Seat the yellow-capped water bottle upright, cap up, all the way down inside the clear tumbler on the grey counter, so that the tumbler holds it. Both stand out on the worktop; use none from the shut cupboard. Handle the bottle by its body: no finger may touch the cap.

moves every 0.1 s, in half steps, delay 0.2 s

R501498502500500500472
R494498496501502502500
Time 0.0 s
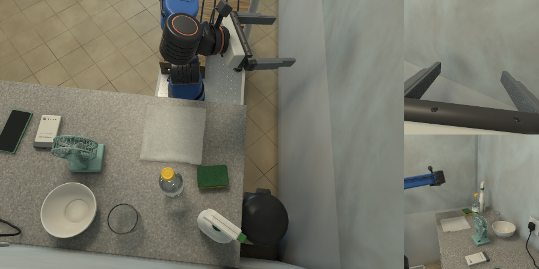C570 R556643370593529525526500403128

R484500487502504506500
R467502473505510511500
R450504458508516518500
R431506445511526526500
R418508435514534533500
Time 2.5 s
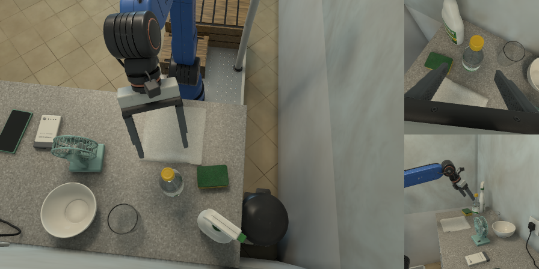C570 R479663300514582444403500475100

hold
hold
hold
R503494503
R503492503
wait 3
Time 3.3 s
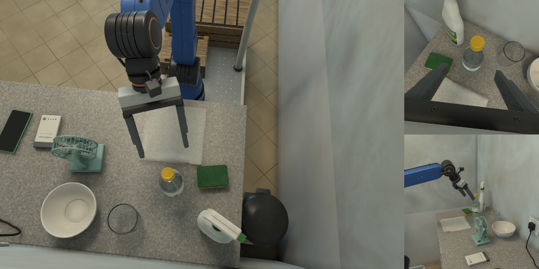C570 R479663300514582444403500475100

R503508492
R506522482
R508542466
R510552457
R510562448
R511564450
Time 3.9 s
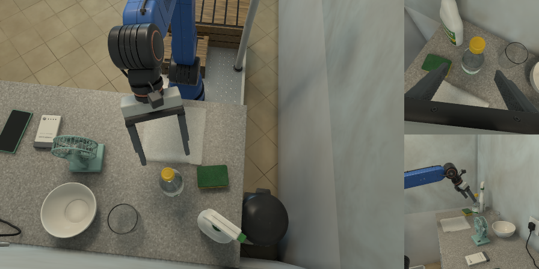C570 R480671294514582444403500475100

R512560456
R512552462
R510538472
R507528480
R503510492
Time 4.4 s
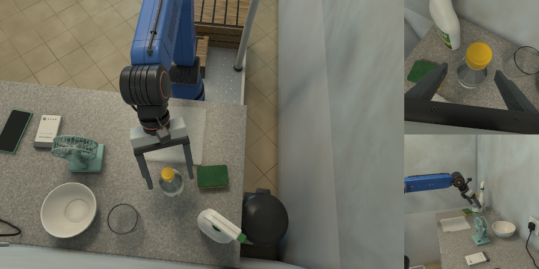C570 R483686282514582444403500475100

R502502499
hold
R501496502500500500460
R501496502500500500460
R503496501500500500460
hold
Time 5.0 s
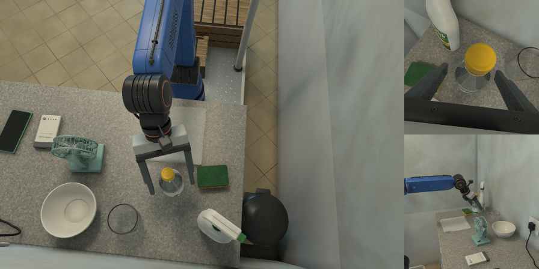C570 R483688281514582444403500475100

R501496502500500500477
hold
hold
hold
hold
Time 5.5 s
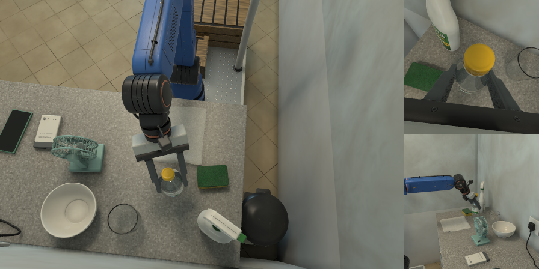C570 R483687281515582444403500475061

R502496504500500500490
hold
hold
R503482501
R503464501
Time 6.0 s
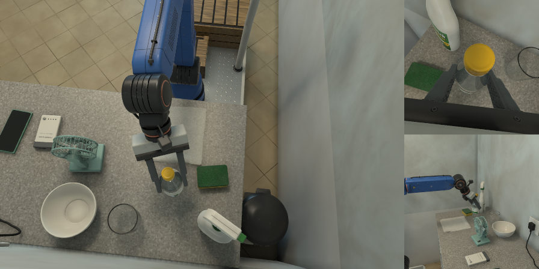C570 R483687281515582444403500475060

R501434502
R501412502
R501400502498502501500
R502398499
R500396500498504501500
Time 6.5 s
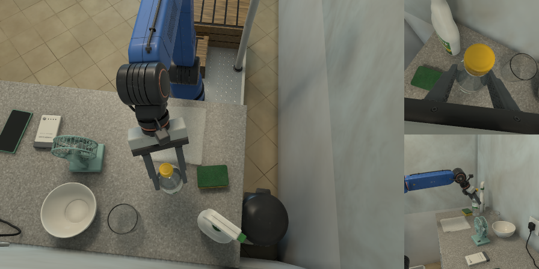C570 R483672281514582445403500475060

R494400496500504500500
R473414481500504500500
R445434458497504499500
R421460442497506499500
R411482433498506501500
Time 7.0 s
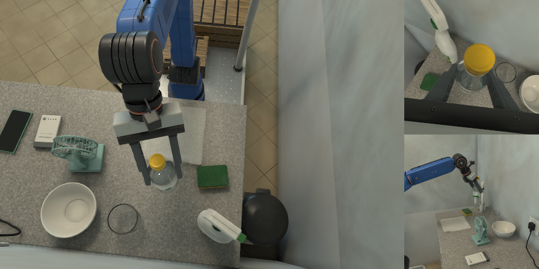C570 R478651277512582444402500478060

R408500430498506501500
R412508435498506501500
R426522449
R444538461
R469540478
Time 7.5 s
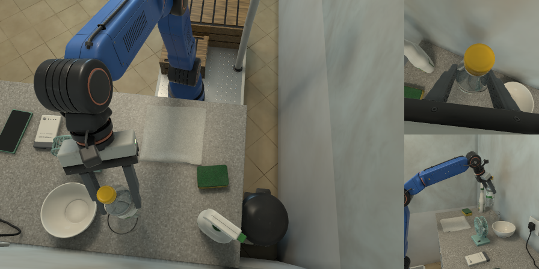C570 R456652261510582444402501483060

R488530492
R501512502
hold
hold
hold
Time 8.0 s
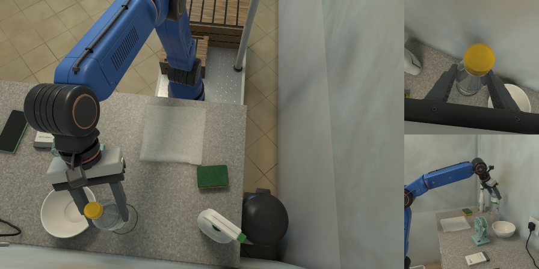C570 R451660257510582443401500483060

R503494503
hold
hold
hold
hold
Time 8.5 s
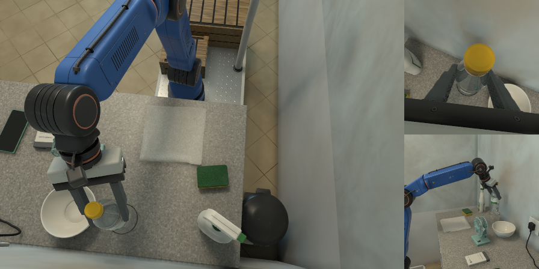C570 R452660258510582443401500483060

R503506503
R503520503
R501534502
R502542504
R502548504
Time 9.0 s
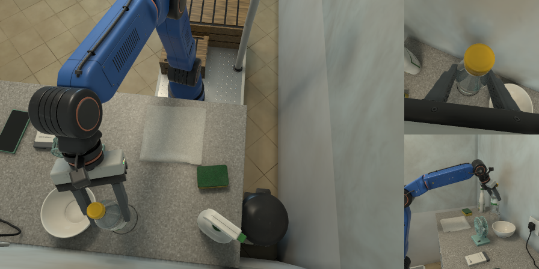C570 R452664257510582443401500483060

R503548503
R502548504
R502546504
R502538504
R503530503
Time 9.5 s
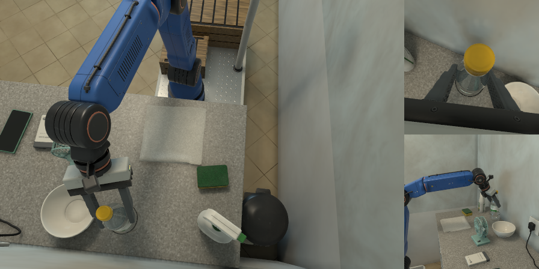C570 R452678257510582443401500483060

R503522503
R503516503
R501506502
hold
hold
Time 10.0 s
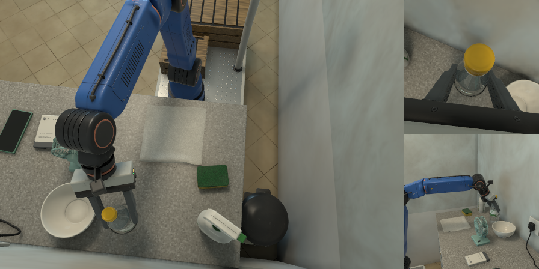C570 R452684257510582443401500483060

hold
R503498501500502500528
hold
hold
hold
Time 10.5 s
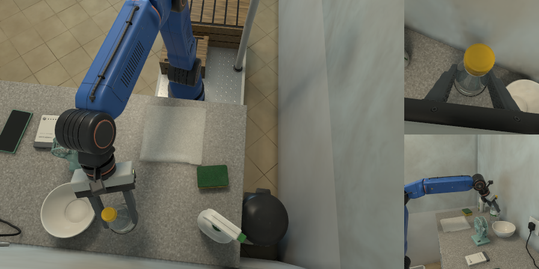C570 R452684257509582443401500484060

hold
hold
R500490506
R501480513
R499464524
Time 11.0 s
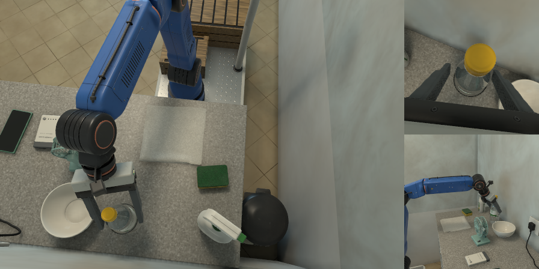C570 R451684258510582443401500484088

R497450534
R495434544
R494422552
R493414560
R492408562
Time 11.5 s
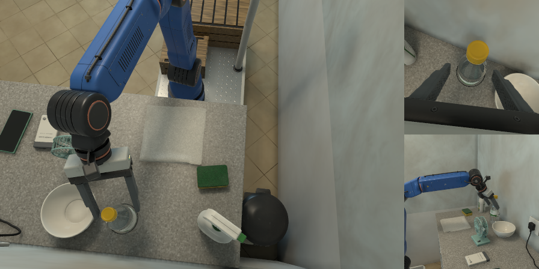C570 R450672266509582443401500484088

R493412560
R494422552
R496440543
R498456531
R499474518
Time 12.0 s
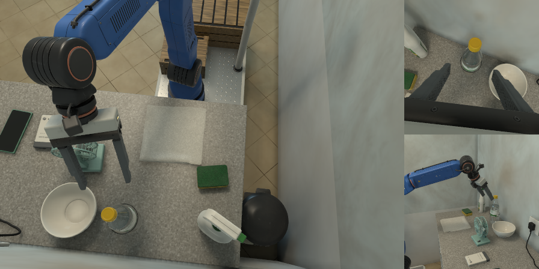C570 R448653280510582443401500484088

hold
hold
hold
R503496503
hold
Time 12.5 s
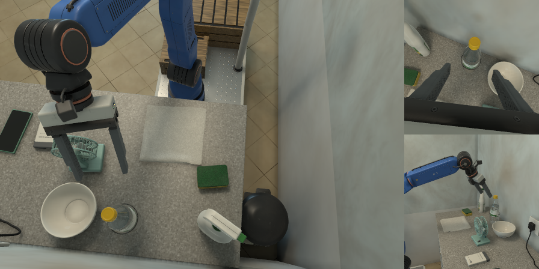C570 R447650282510582443401500484088

hold
hold
hold
hold
hold
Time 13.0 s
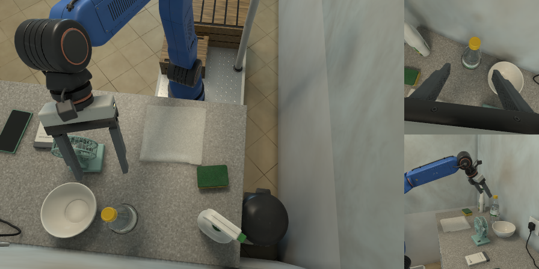C570 R448650282510582443401500484088

done
